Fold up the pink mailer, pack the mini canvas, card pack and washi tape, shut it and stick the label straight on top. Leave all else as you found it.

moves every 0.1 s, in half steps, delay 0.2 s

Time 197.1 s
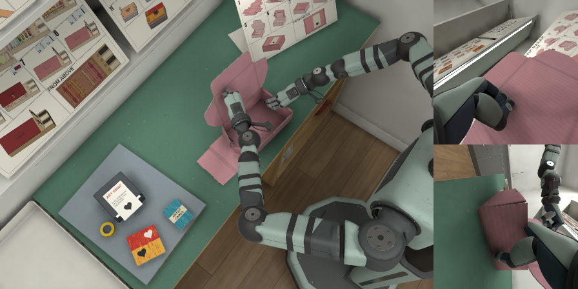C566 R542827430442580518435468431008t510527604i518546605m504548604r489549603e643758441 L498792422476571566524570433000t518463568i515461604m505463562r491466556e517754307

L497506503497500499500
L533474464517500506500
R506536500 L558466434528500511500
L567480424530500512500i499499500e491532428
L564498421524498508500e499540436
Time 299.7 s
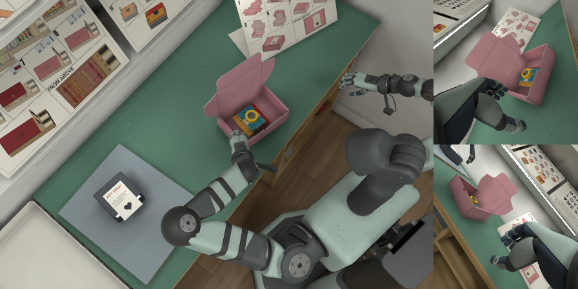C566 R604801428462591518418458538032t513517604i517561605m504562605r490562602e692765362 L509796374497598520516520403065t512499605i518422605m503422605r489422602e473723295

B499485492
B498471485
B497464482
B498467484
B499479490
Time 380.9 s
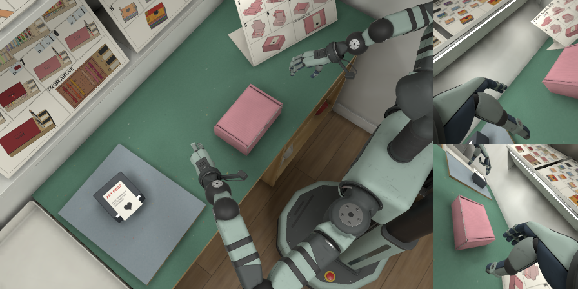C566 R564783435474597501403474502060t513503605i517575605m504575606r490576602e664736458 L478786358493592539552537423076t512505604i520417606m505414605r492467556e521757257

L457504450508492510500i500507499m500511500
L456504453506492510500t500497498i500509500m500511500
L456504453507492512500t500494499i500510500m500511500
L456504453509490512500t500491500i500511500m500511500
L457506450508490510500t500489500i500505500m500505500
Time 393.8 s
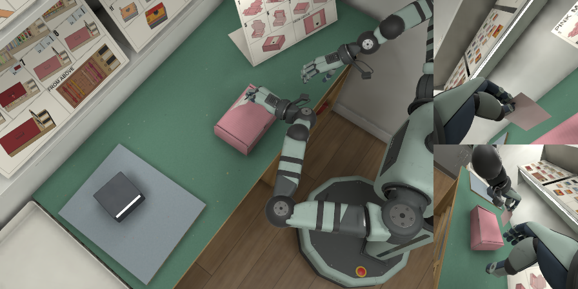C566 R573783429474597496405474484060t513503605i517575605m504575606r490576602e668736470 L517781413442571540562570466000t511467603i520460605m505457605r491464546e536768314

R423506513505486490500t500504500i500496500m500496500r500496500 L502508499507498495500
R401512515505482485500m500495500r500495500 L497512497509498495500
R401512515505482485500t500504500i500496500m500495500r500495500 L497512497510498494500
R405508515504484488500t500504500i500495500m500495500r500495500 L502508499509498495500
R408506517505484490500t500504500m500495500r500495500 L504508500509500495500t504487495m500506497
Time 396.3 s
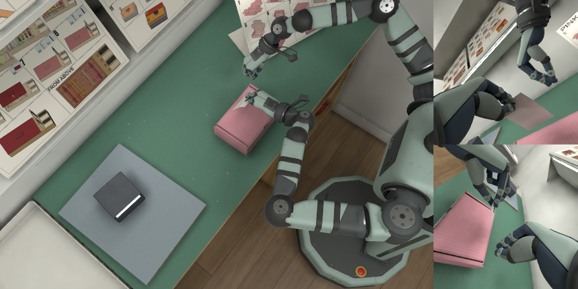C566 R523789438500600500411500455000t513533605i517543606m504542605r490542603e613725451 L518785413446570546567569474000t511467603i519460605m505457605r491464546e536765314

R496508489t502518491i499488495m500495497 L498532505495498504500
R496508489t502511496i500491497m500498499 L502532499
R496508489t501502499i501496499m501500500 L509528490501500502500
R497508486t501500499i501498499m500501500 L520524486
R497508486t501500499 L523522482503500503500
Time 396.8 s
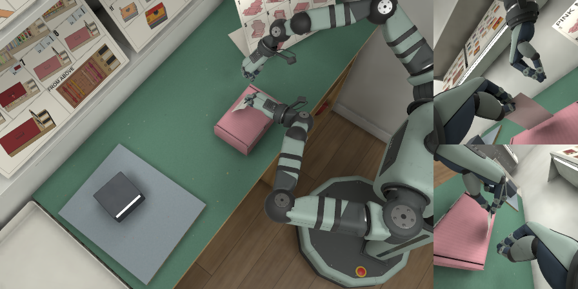C566 R522791437500600500411500455000t512537604i517542605m503540605r490542602e612726450 L517791414444570544566570473000t511467603i519460605m505457605r491464546e536761317

R496506489t500502499 L523522482
R496506489 L519522484501500504500
R496508489m500499500e489514498 L520526486501500502500
R496508489 L518526486501500504500
R496508491 L518528485
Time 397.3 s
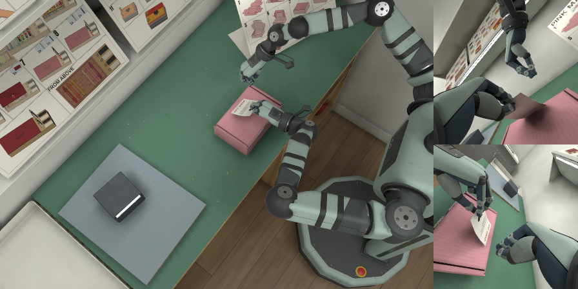C566 R520793434500600500411500455000t511533604i518540605m503541605r490542602e610727450 L522797410442568545564572474000t511467603i519460605m505457605r491464546e536755319

R496506489 L516530487503500503500
R498508488500498500500i501501500 L513532489
R495508487 L512530491501498504500
R496508489 L510532492501498504500
R489518476 L508526493
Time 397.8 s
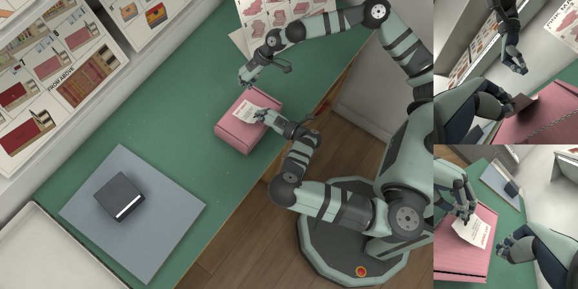C566 R519796431500600500411500454000t511533604i518540605m503541605r490542602e608729449 L526805407441566547562574475000t511467603i519460605m505457605r491464546e539751326

R476534456 Lt506487496i498509496
R467546444
R471548449
R482544466 L501500497t505487495i496507497
R493534483
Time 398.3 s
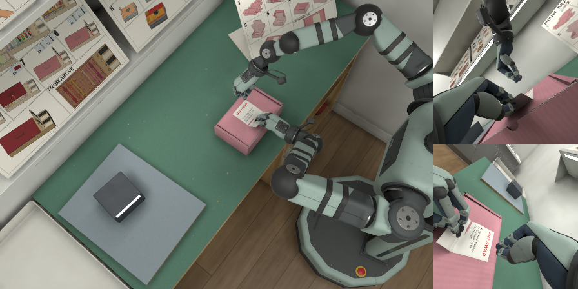C566 R513804422500600500411500454000t511534604i518540605m503541605r490542602e600734443 L527809406439564547561575476000t513467604i522461605m505457605r491464546e540751329

R500528496
R502526499
R502520499
R502510499 Li497509496
Rt503519491i499492496m501495497
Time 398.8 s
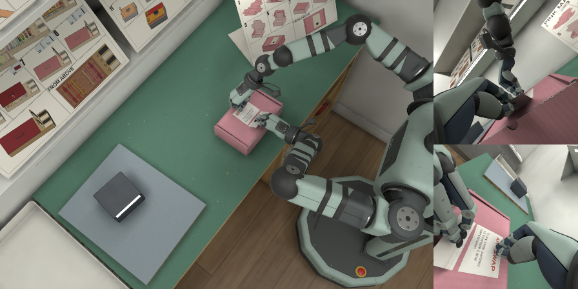C566 R511812419500600500411500454000t511533604i518540605m503540605r490542602e598738442 L527809406439564547561575476000t513467604i520460605m505457605r491464546e540751329

Rt505533480i498483490m501491494
Rt507540472i496479487m501489493 Li495507497
Rt507535475i496481488 Lt502493498i497503499m500503499
Ri498482488 Lt499500500i501500500m500501500
Rt508533476i498481488 Lt500501500i502500500m500499500
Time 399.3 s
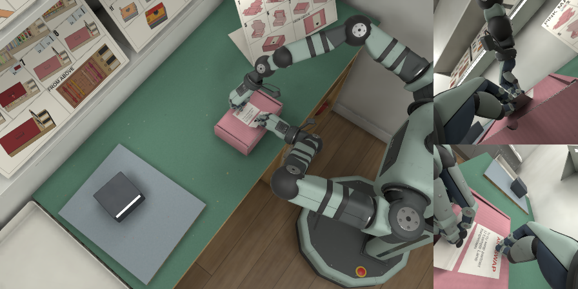C566 R511812419500600500411500454000t511540602i517536603m504539603r490542602e597738442 L527809406439564547561575476000t513467604i521460605m505457605r491464546e540751329

Li501499500
Lt501501500m500498500
Lt501501500i500498501m500498500
Lt501505500i502492502m500495500
Lt501509500i502484501m500492500r500501504
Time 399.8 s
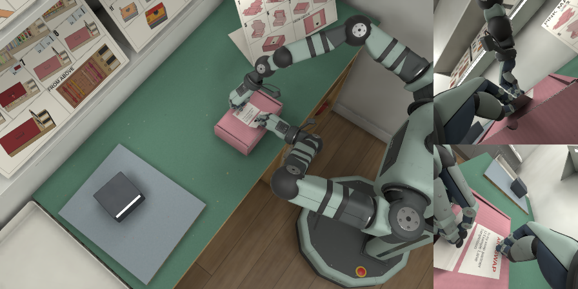C566 R511812419500600500411500454000t511541602i517537603m504540603r490542602e597738442 L527809406439564547561575476000t512470604i521461605m505455605r491464546e540751329

Lt501511500i499489500m500493500r500501505
Lt502509500i498491499
Lt502506499i498496499m500498500r500501504
Li499498500r500501504
Lt502504500
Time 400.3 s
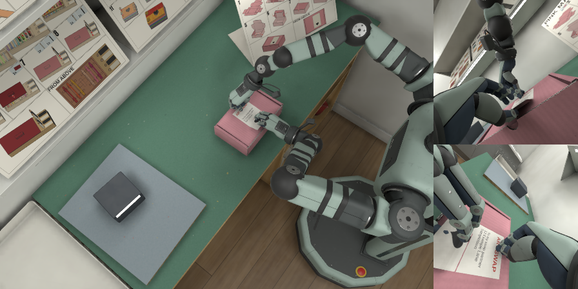C566 R511812419500600500411500454000t511541602i517536603m504540603r490542602e597738442 L527809406439564547561575476019t512479604i521447605m505447605r491465551e540751329

Lt502503501r500501502
Lt503502501
hold
Lt503501501
L507500497
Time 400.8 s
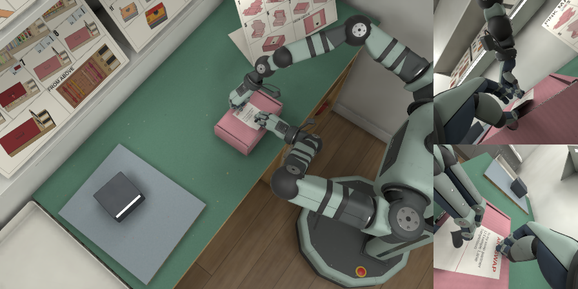C566 R511812419500600500411500454000t511541602i517536603m504540603r490542602e597738442 L527809406439564547561575476021t512480604i520446605m505446605r491466555e540751329

L518500486t501500501
L531494475
Rt507532476i498481488m501490495 L542476464t499501501
Rt505526482i499485491m500492496 L539460452t498501500
Rt504520488i500490495m500495498 L516458431t498498500
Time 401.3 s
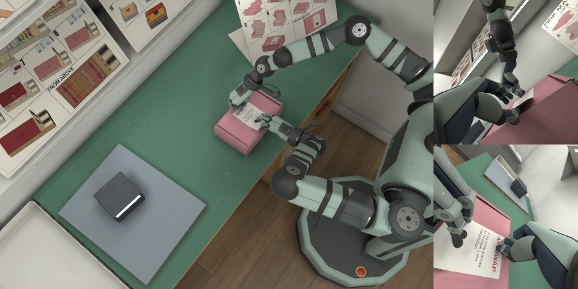C566 R511812419500600500411500454000t511541602i517536603m504540603r490542602e597738442 L532808403439564547562575476020t515479605i520446605m505446605r491466555e539750327

Rt502512493i501495498m499497500 L492460413t498496499
Rt500505497i503499500m497500501 L475466402
Rt500496500i503504502m499502503 L470472402t500497500
Rm499503503 L466474406500500500500t500498500
R506504500 L468478418
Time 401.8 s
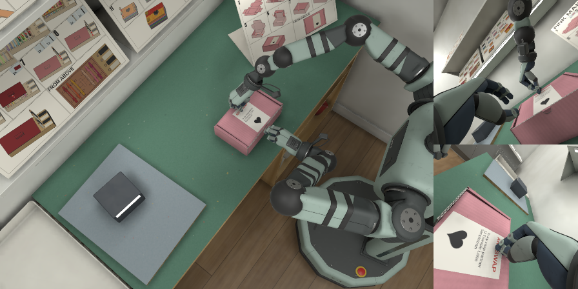C566 R511812419500600500411500454000t511540601i520537604m503539603r490542602e597738442 L532798382439564547561575476018t512477604i520446605m505446605r491466555e539735312

R517492493t499499500i501503501 L480488454
R527484487t499499500m499504502 L494496485
R535488480
R537498479e518494519
R527512485
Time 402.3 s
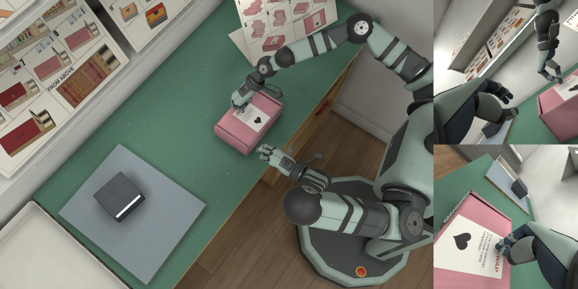C566 R514811418500600500411500454000t510538601i520539604m502542606r490542602e600735444 L527795369440564547562575476016t513475605i520446605m505446605r491466555e543724307

R510518494m500499500
R502514499 L500500500
R506506498
R514494492
R523486487
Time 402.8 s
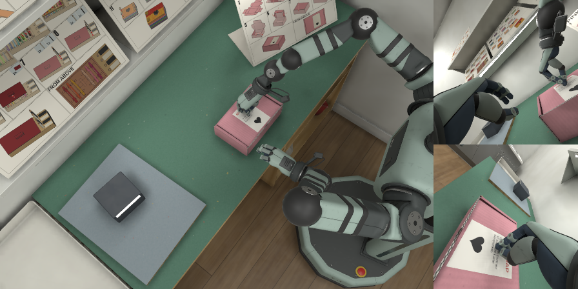C566 R518812415499600500411499454000t510537601i520539605m502541605r490542602e601736446 L527794369440564547562575477016t513475605i520446605m505446605r491466555e543724307

R527488481
R529500480
R520514486m501499499
R507518495i500501500
hold
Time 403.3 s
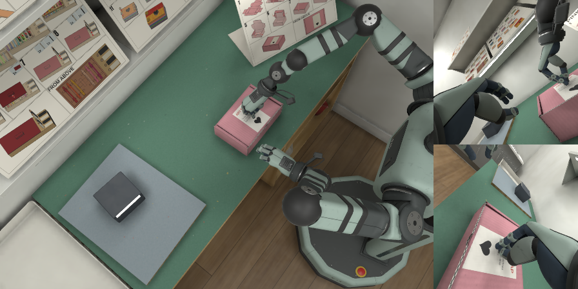C566 R523811411500600500411500454000t510537601i520539605m501542606r490542602e604733447 L527794369440564547562575476016t513475605i520446605m505446605r491466555e543724307

R506504498
R514492492
R520484486
R527486481
R530500478
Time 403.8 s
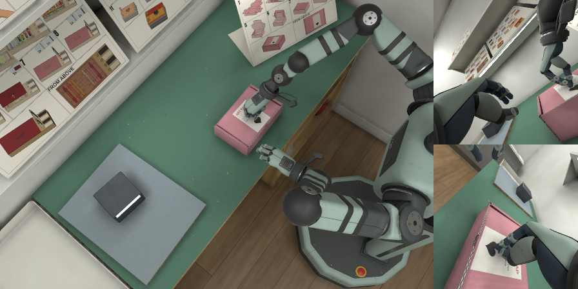C566 R525812410500600500411500454000t510537601i519538604m502542606r490542602e605732448 L527795369440564547562575476016t513475605i520446605m505446605r491466555e543724307

R520514486
R507518495
R502512499
hold
hold
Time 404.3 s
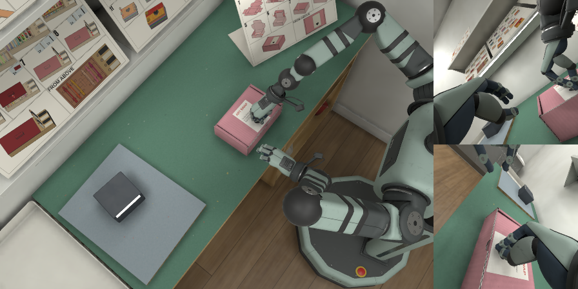C566 R529813406500600500411500454000t510537601i519538604m502541605r490542602e605732448 L527794369440564547562575476016t513475605i520446605m505446605r491466555e543724307

hold
hold
L503500501
L503502503
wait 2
Rt501500500
hold
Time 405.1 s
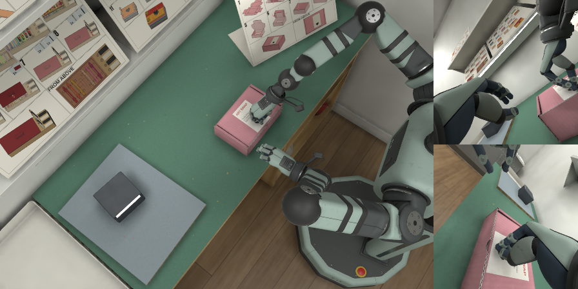C566 R529813406500600500411500454000t510536601i519538604m502541605r490542602e606732448 L527795369440564547562575476016t513475605i520446605m505446605r491466555e543725307

R504506500 L500498500
R504508500
R504510500
hold
R504510500
hold
R504510500
hold
Rm499501502 Lt500501500i500499500m500499500
R508484505t500496500i501505501m499505502r500504500e507498506 L492494490t500504500i500496500m500495500
R514448514t500486501i502514503m499514503r500511501 L477488475t500507500i500492500m500492500
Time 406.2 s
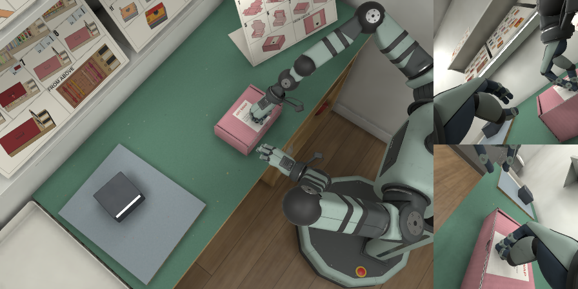C566 R528813406499600500411499454000t510536601i519538604m503540604r490542602e605732448 L527795369440564547562575476017t513475605i520446605m505446605r491466555e543725307

R524428534t500477501i502524503m498522502r500520501 L468480463t500510500i500490500m500490500
R541434555t501479501i501523502m499520500r500520500 L467478459t500508500i500492500m500492500e546438540
R549446571t501487501i499514500m500512499r500514499 L465476455e552442561
R551450575i499510498m501506499r500505499 L467476455
R549452575i498506498r500502499 L468474450
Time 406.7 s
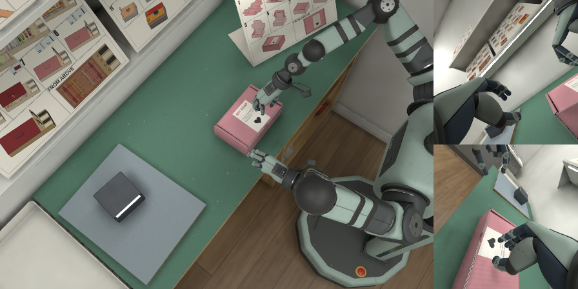C566 R536799417500600500411500454036t511514603i520560608m501564606r489564603e618725455 L519790360440564548561575476038t512486605i520435605m505435605r491466555e552712315

R547452572t501500501m502501500 L470474450
R548452569i499501499m501500499 L476474456
R548450569 L484480463
R535464551i499500499m501499499e542500514 L491488478
R515484522i499500500
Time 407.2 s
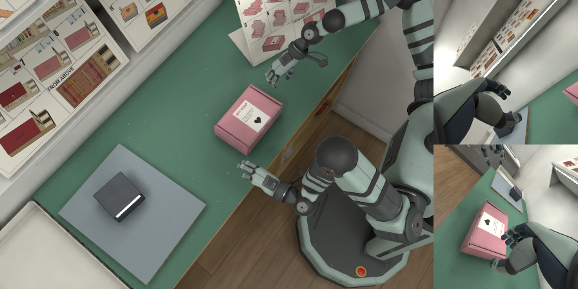C566 R548787436500600500411500454041t512512604i519566606m503566605r489566602e636722462 L512784349440564548561575476039t512487605i520434605m505434605r491466555e562708332

Rt501501500 L499500496
hold
R500498496
hold
hold
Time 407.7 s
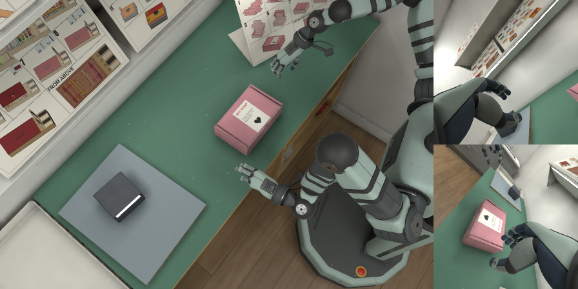C566 R550785439500600500411500454040t513513604i518566606m504566605r489566602e638722462 L511783348439564547561575477039t512487605i520434605m505434605r491466555e562708333

hold
hold
L500500496
hold
hold
hold
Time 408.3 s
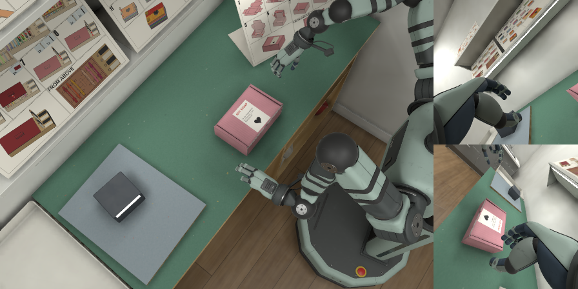C566 R550785439500600500411500454040t513513604i518566606m504566605r489566602e638722462 L511783348439564547561575477039t512487605i520434605m505434605r491466555e562709333

hold
hold
hold
hold
hold
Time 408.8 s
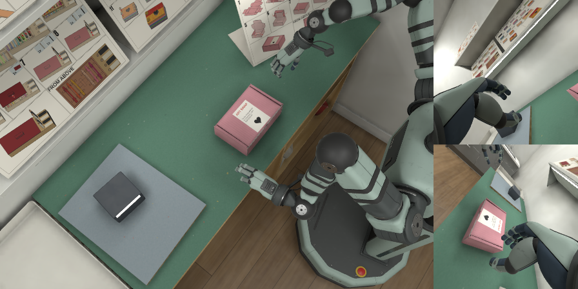C566 R550785439500600500411500454040t513513604i518566606m504566605r489566602e638722462 L511783348439564547561575477039t512487605i520434605m505434605r491466555e562709333

hold
hold
hold
hold
hold
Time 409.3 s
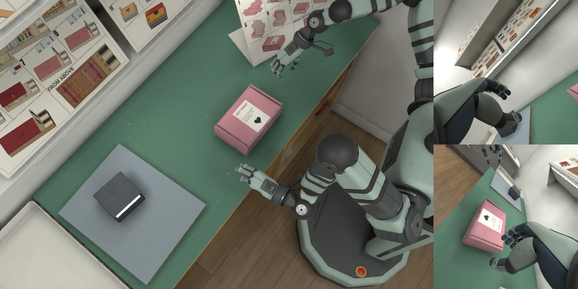C566 R550785439500600500411500454040t513513604i518566606m504566605r489566602e638722462 L511783348439564547561575477039t512487605i520434605m505434605r491466555e562709333

done
